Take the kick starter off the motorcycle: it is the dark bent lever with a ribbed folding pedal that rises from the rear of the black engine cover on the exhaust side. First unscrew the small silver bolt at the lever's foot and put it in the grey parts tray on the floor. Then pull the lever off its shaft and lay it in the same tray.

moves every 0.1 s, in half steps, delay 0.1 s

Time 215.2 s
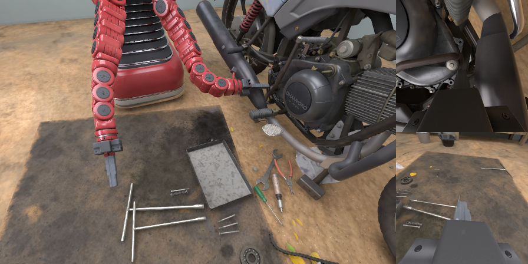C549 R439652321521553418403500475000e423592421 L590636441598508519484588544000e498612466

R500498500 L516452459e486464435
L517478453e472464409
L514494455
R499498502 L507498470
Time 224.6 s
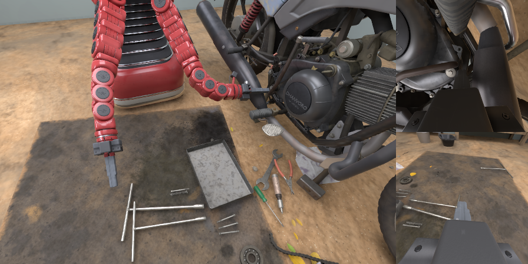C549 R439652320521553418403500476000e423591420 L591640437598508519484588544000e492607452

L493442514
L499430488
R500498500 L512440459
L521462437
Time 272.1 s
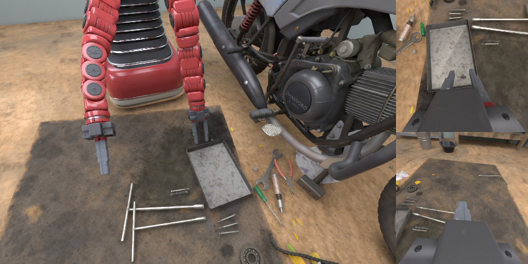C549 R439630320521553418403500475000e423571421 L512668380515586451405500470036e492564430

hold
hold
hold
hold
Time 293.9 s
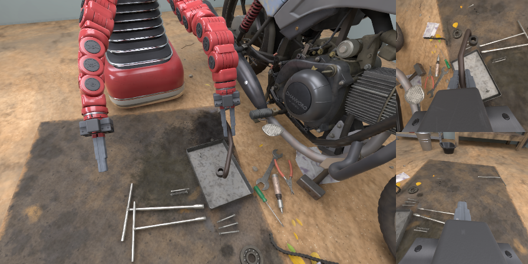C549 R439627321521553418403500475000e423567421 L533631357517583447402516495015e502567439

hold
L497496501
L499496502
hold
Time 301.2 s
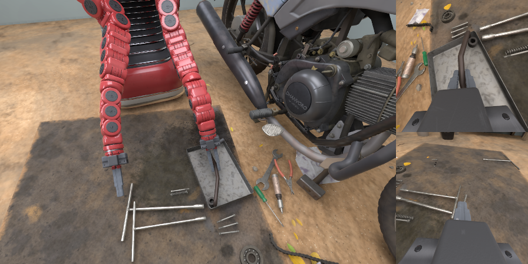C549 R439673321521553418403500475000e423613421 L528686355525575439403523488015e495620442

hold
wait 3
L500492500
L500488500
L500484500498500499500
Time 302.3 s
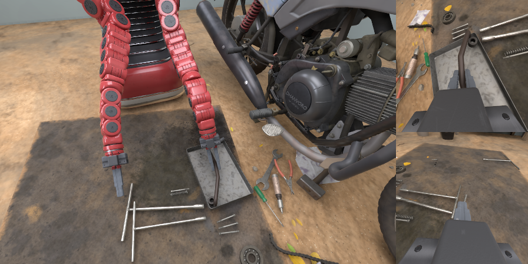C549 R439673321521553418403500475000e423613421 L528683355526575438403523488015e495621443

L501486494494498504500
L502488492493498505500
L503496495493500505500
L503500499494500504500
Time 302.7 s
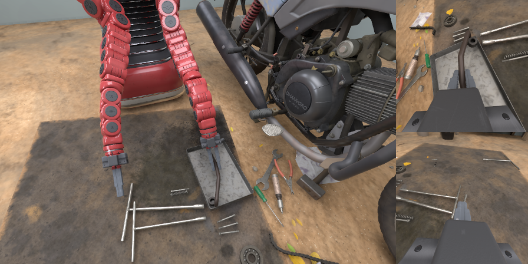C549 R439673321521553418403500475000e423613421 L528682353524573436403521487015e495621443

L501502503494500504500
L501502503494500504500
L503502504494500504500
L503504504
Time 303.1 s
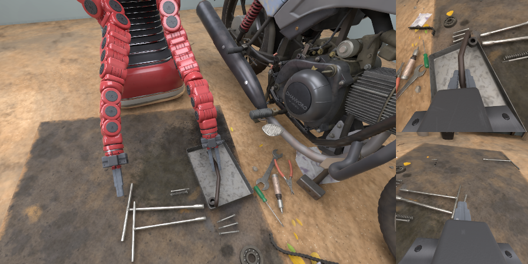C549 R439673321521553418403500475000e423613421 L529683354522571434403518486015e496622444

L499506502497500501500
L499506502
L499508502
L499508502
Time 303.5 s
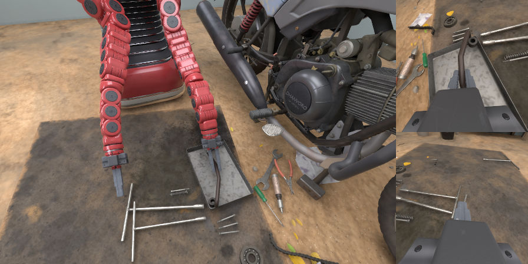C549 R439673321521553418403500475000e423613421 L529685354522570432402517486015e497623445

L499508502
L498510504
L499494502500500500500
hold
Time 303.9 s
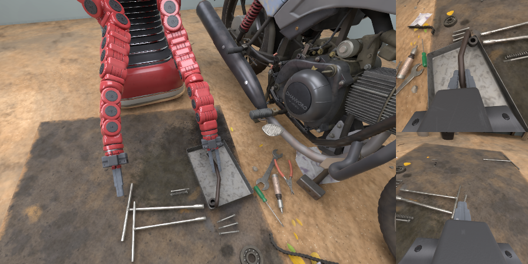C549 R439673321521553418403500475000e423613421 L529686354522570432402516485015e497624445

hold
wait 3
L499498502
L500502500500500500510
L500502500500500500507
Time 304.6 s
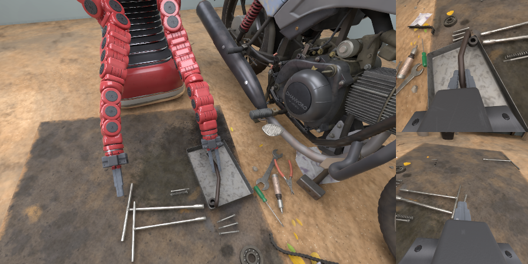C549 R439673321521553418403500475000e423613421 L529686354522570432402517485015e497624445

hold
hold
L499498502500500500520
hold
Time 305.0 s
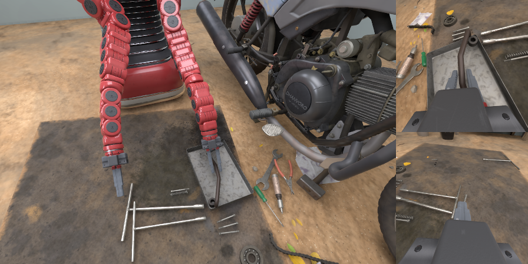C549 R439673321521553418403500475000e423613421 L529687354522570432402516485022e497624445

hold
hold
L500494500
L499486502
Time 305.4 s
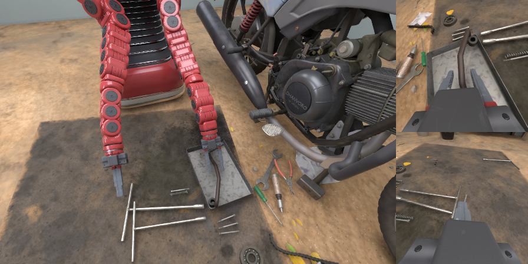C549 R439673321521553418403500475000e423613421 L529687354522570432402516485042e497624445

L497474505
L496462512
L496454512
L499462506
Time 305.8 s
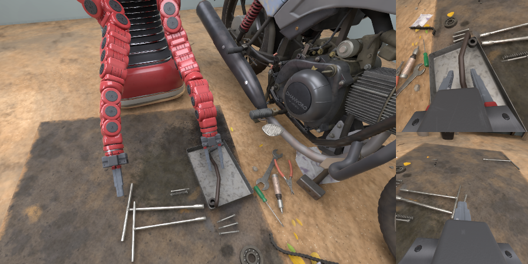C549 R439673321521553418403500475000e423613421 L528682355522570432402516485042e497625447

hold
hold
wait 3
R500494500 L499494502
R500486500e501490498 L499486502e501488498
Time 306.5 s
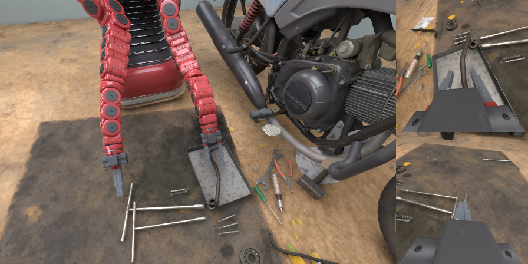C549 R439673321521553418403500475000e423613421 L528679356522570432402516485042e497625449

R500474500e499480497 L500474500e502476496
R499462502e500464500 L498460499e500464496
R499450502e500454500 L500450500e500454496
R499440502e503444499 L500440500e499450497
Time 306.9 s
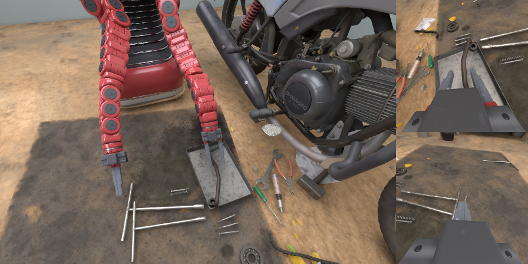C549 R439669320521553418403500475000e423609421 L528675356522570432402516485042e497621449

R500444500e500448500 L500444500e502454496
R502446501e501450498 L500446500e496452498
R500446500e498452499 L500446500500500500500e500450496
R499448502e500452500 L498448499e499450497
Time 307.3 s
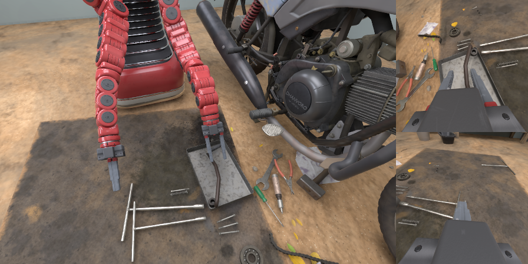C549 R439658321521553418403500475000e423597421 L528664356522570432402516485042e497610450

R499450502e500452500 L500448500e498452495
R499450502e501452498 L498448499e499450497
R498446499e499450497 L499446502e501446498
R500452500e499456497 L499454502e501452498
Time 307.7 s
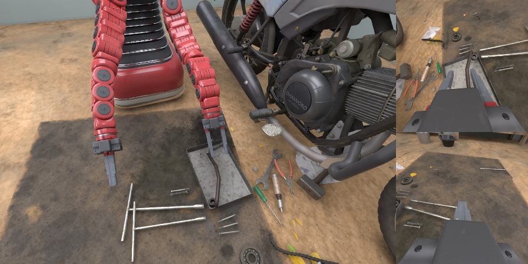C549 R439650321521553418403500476000e423590421 L528656356522570432402517485042e497603449

R500458500e499462497 L500458500e502460496
R501458503e500460500 L500456500e497460496
R499452502e498458499 L503450499e500456496
R499450502e498456499 L500450500e499452497
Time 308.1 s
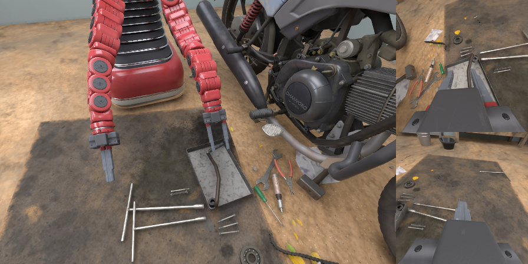C549 R439642320521553418403500475000e423582421 L528648356522570432402517485042e497595450

R500448500e499452497 L500448500e499450497
R499446502e501448498 L497444501e499446497
R499446502e501450498 L499446502e501448498
R499454502e501456498 L499454502e502456496
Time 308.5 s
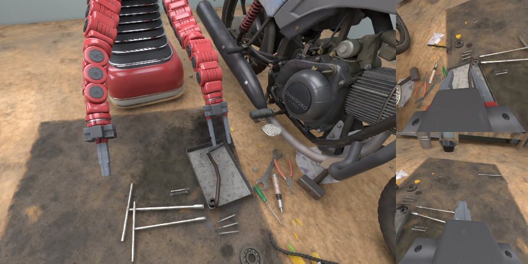C549 R439632320521553418403500476000e423571421 L528638356522570432402517485042e497584450

R502462501e499464497 L500462500e500462496
R502468501e495470497 L500468500e496460494
R501478503e496480498 L500476500
hold
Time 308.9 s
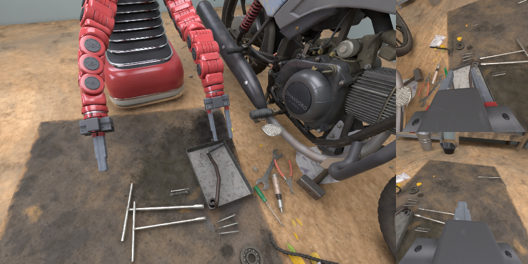C549 R439626320521553418403500475000e423566421 L528632356522570432402516485042e497578450

R499498502 L500498500
hold
L500496500
hold
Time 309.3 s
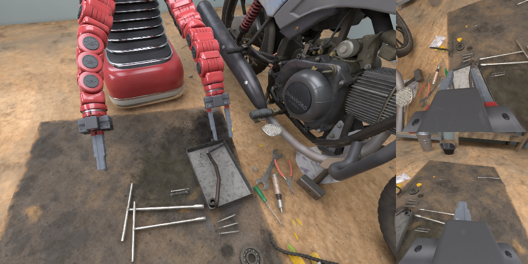C549 R439625321521553418403500475000e423564421 L528631356522570432402517485042e497577449

hold
R499496502500500500540
R499496502500500500540
R499496502500500500540
R500498500500500500532
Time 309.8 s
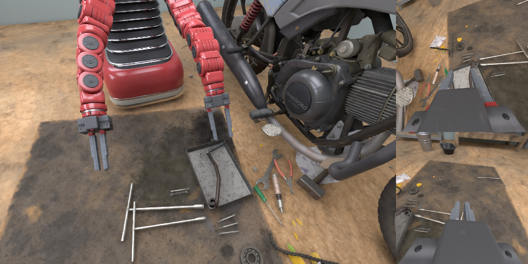C549 R439625321521553418403500475018e423564421 L528631356522570432402517485042e497577449

hold
hold
R499496502
hold
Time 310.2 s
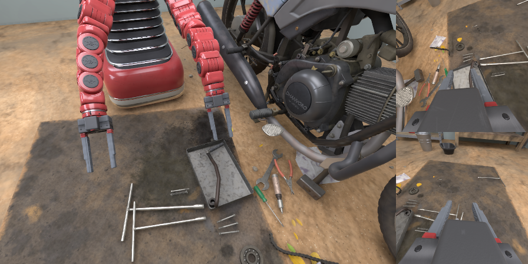C549 R439625320521553418403500475050e423564421 L528631356522570432402517485042e497577449

hold
hold
hold
hold
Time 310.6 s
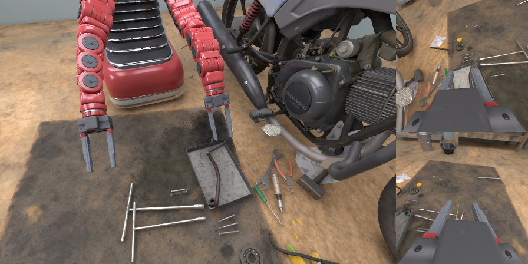C549 R439625320521553418403500475050e423564421 L528631356522570432402517485042e497577449

hold
hold
hold
hold
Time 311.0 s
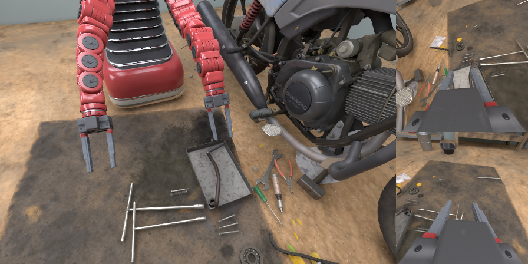C549 R439625320521553418403500475050e423564421 L528631356522570432402517485042e497577449

done
